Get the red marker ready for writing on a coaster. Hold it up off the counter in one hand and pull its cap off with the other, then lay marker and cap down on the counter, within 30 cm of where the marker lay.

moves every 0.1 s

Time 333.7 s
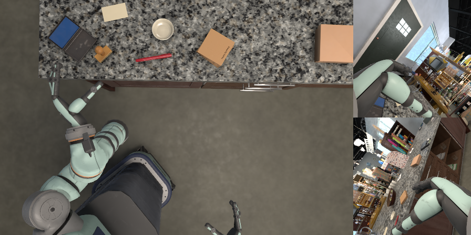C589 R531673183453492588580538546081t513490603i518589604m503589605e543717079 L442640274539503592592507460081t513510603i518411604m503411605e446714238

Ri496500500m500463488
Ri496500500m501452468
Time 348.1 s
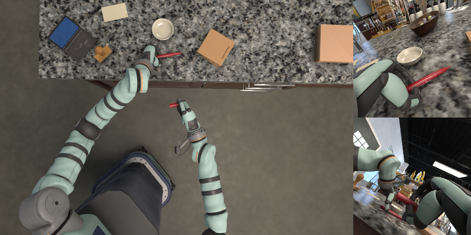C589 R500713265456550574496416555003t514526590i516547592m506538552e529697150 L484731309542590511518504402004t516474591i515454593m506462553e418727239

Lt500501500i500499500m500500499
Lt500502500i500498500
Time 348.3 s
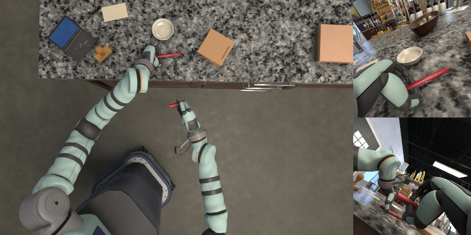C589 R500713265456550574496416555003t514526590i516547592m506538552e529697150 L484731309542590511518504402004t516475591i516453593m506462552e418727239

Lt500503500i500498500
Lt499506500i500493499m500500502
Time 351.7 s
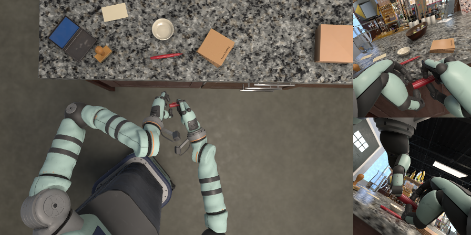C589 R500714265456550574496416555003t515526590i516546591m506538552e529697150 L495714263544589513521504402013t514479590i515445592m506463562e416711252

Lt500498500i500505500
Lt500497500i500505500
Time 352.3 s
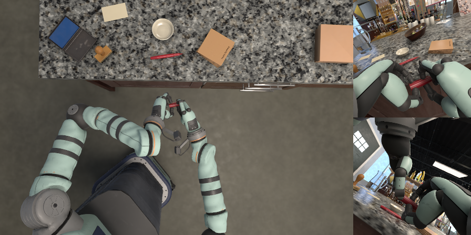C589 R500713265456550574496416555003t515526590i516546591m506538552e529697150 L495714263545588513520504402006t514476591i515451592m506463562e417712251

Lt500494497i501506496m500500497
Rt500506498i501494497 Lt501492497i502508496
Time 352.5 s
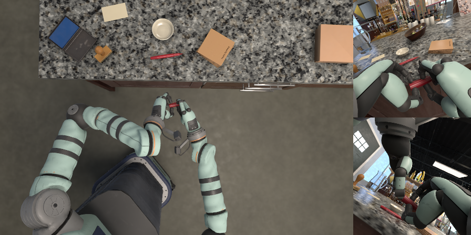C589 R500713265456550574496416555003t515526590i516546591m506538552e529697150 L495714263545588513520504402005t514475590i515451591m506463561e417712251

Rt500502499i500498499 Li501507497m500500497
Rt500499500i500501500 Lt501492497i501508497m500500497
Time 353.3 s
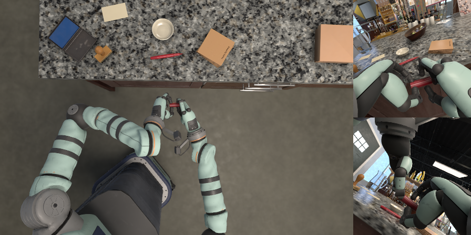C589 R500713265456550574496416555014t515519591i515554592m506537554e529697150 L495714263545588513520504402004t515474590i515452591m506463555e417712251

Rt499499500m500499506
R502498497t500503500m500500505 L498498499
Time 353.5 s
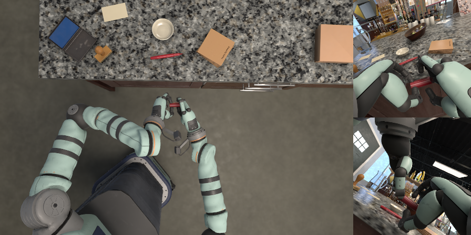C589 R500713265456550574496416555019t514516591i514559592m506536559e529697150 L495714263545588513520504402004t515474590i515452592m506463554e417712251

R510496495 L490498504501500500500
R520493492t500502500 L483497511501500499500
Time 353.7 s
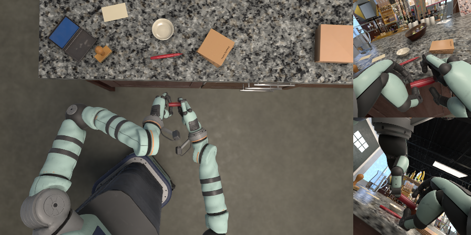C589 R502713265456550574497416555017t514518591i514560592m506536561e530696149 L493714264545588514520505402004t515474590i515452592m506463554e415713251

R529490489m500500501 L487500525502500497500
R535490487 L496504539503500497500
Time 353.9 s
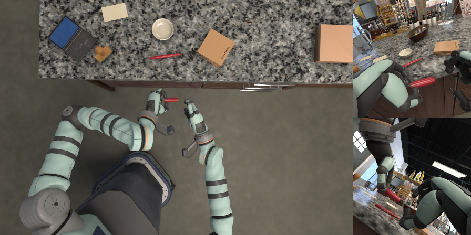C589 R508711263456550575496416554017t514519591i514560592m506537562e534694147 L490714269547587514520505402004t515474590i515452592m506463554e411716249

R534491488 L505509545504500497500t501497499i501504498
R529492490 L512512546504500496500t500496498i501505497m500499500
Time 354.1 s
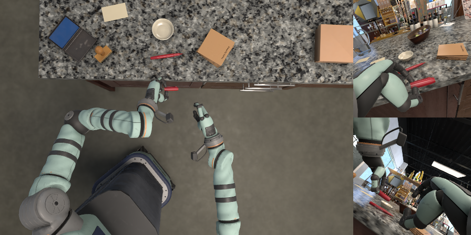C589 R516710260456550575496416554016t514519591i514560592m506536562e537691145 L491716280549586516520507402004t515474590i515452592m506463554e412722245

R516495493 L515515544504500496500t500495498i501506497
L515518538504500497500t500494497i501507496m500499499
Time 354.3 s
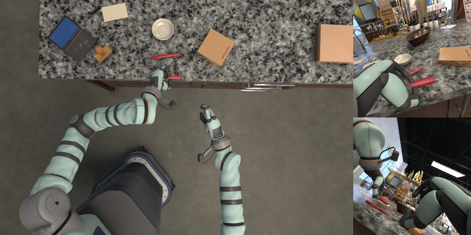C589 R520709259456550574497416555016t514519591i514560592m506536562e539689144 L495720290551584517520508402004t515474590i515452591m506462553e415725241

L513519529t501493497
R499498498 L510519520502499498500
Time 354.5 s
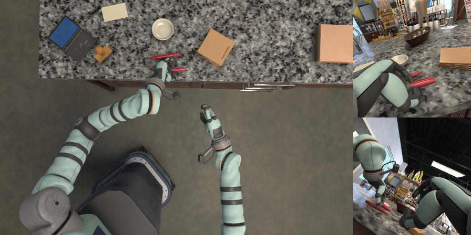C589 R520709259456550574496416555016t514519591i514560592m506536562e539689144 L497725297552583519520509402004t515474590i515453591m506462553e418726239

L507517511t501491496i502509496
R500498498 L504513503
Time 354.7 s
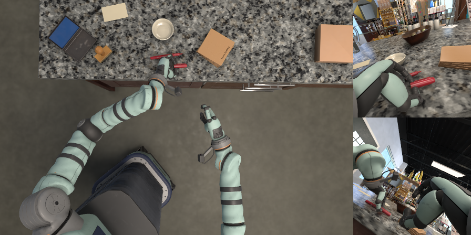C589 R520709259456550574496416555016t514519591i514560592m506536562e539689144 L499729300553583519521510403004t515474590i516453591m506462553e420728238

L501506500t500492497i501507497
Lt500495498i499505498
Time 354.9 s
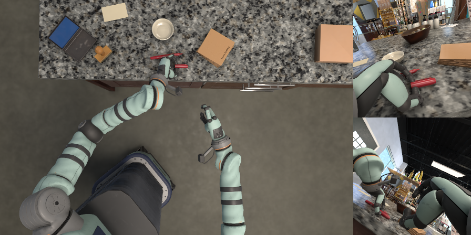C589 R520709259456550574496416555016t514519591i514560592m506536562e539689144 L499731300553582520521510403004t515474590i517453592m506462553e420728237

Li499504498
Lt500494498i501505498
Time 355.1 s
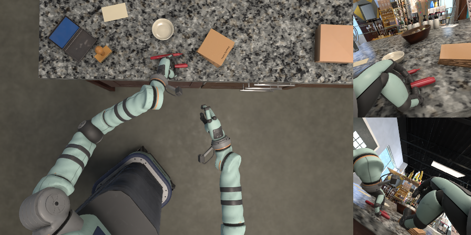C589 R520709259456550574496416554016t514519591i514560592m506536562e538689144 L499731300553582520521510403004t515474590i515453592m506462553e420728237

Lt500493497i501506497
Li501507496
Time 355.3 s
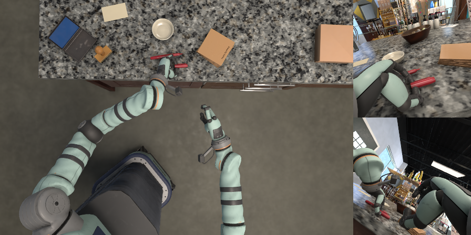C589 R520709259456550574496416554016t514519591i514560592m506536562e538689144 L499731300553582520521510403004t515474590i515453592m506462553e420728237

Lt500496498i501504498
Lt500500501i500500501
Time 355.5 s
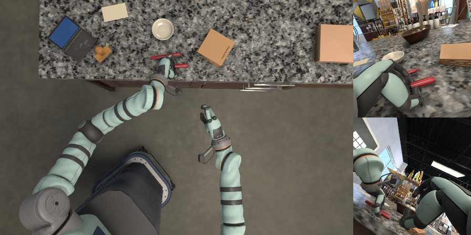C589 R520709259456550574496416554016t514519591i514560592m506536562e538689144 L499731300553582520521510403004t515474590i515453592m506462553e420728237

Lt500501500i500499500
Lt500502500i500498500
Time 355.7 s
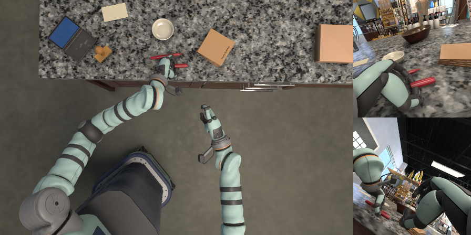C589 R520709259456550574496416554016t514519591i514560592m506536562e538689144 L499731300553582520521510403005t515474590i515451593m506462553e420728237

Lt500503500i500498499
Lt499504500i499497499
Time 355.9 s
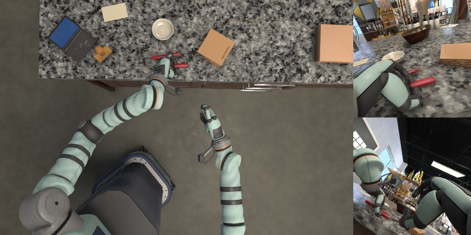C589 R520709259456550574496416555016t514519591i514560592m506536562e538689144 L499731300553582520521510403007t516475590i515450592m506462553e420728237

Lt499508501i499491499m500501504
Lt498508501m500502506
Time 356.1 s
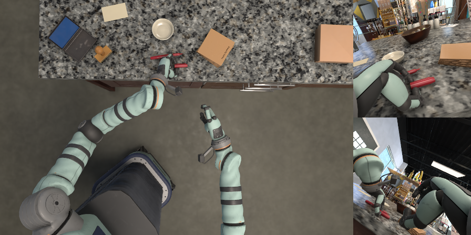C589 R520709259456550574496416555016t514519591i514560592m506536562e538689144 L499731300553582520521510403008t516476589i515449592m506462553e420728237

Lt497508501i499495500m500502506
Lt497506501i500499500m499500505
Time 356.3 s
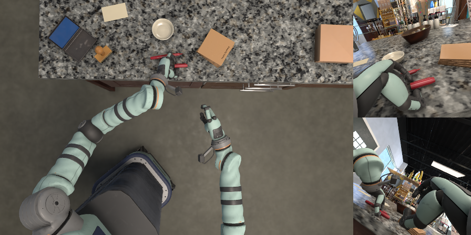C589 R520709259456550574496416555016t514519591i514560592m506536562e538689144 L499731300553582520521510403015t515481590i514442591m506464558e420728237

L500497498m499500504
L500495498
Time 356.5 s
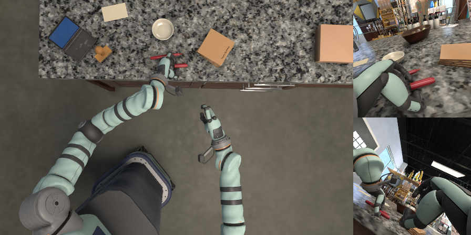C589 R520709259456550574496416555016t514519591i514560592m506536562e538689144 L499730300553582520521510403017t514483590i514442591m505464560e420728237

L500491498t497502501m500500502
L500484498t499499501
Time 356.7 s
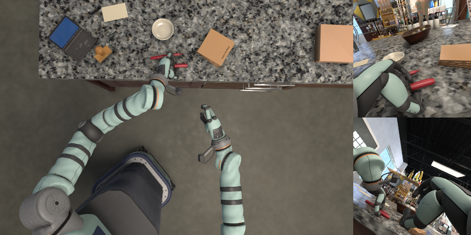C589 R520709259456550574496416555016t514519591i514560592m506536562e539689144 L499729300553582520521510403019t513485591i514442591m505464562e420728238

L498478495t501495500
L496473490t502494500
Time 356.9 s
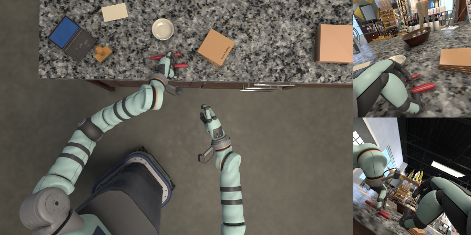C589 R520709259456550574496416555016t514519591i514560592m506536562e539689144 L499725300553582520521510403018t512483591i514442591m505464562e420726239

L495470486
L494470483
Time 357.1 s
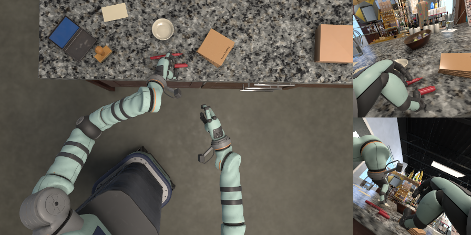C589 R520709259456550574496416555016t514519591i514560592m506536562e539689144 L498719297553582520521510403014t514480591i514442591m505464562e419724241

L494472483
L495476485
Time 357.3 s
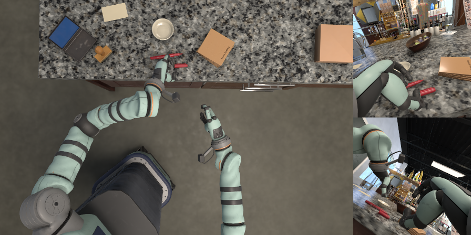C589 R520709259456550574496416554016t514519591i514560592m506536562e539689144 L497713293553582520521510403013t514479591i514442591m505464562e419722244

L496483490
L498491495
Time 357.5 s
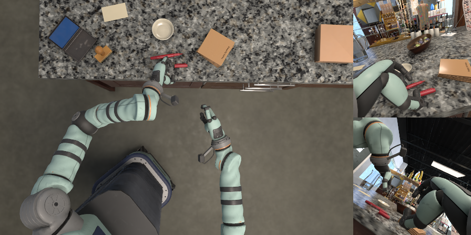C589 R520709259456550574496416554016t514519591i514560592m506536562e538689144 L496710291553582520521510403013t514479591i514442591m505464562e418720245

hold
hold
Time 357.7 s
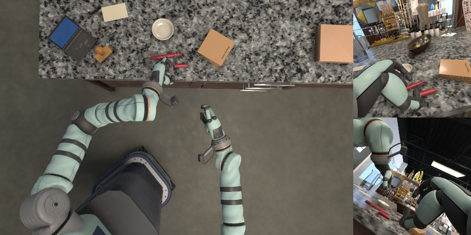C589 R520709259456550574496416555016t514519591i514560592m506536562e538689144 L496709291553582520521510403013t514479591i514442591m505464562e418719246

hold
hold
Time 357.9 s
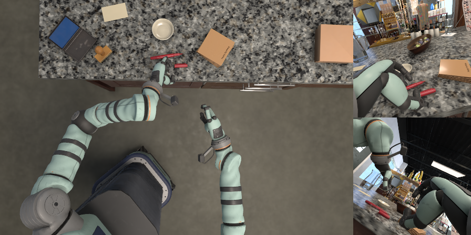C589 R520709259456550574496416555016t514519591i514560592m506536562e538689144 L496709291553582520521510403013t514479591i514442591m505464562e418719246

hold
hold
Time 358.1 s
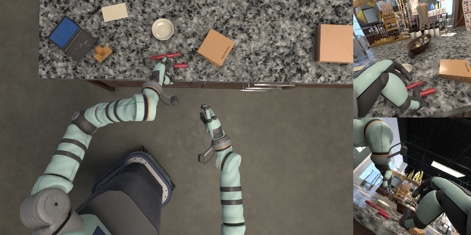C589 R520709259456550574496416555016t514519591i514560592m506536562e539689144 L496709291553582520521510403013t514479591i514442591m505464562e418719246

hold
hold
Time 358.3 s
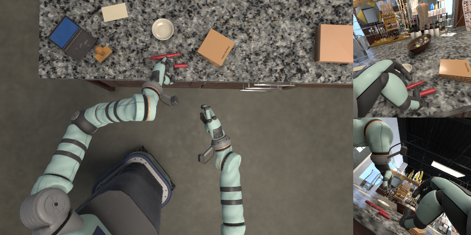C589 R520709259456550574496416555016t514519591i514560592m506536562e539689144 L496709291553582520521510403013t514479591i514442592m505464562e418719246

done
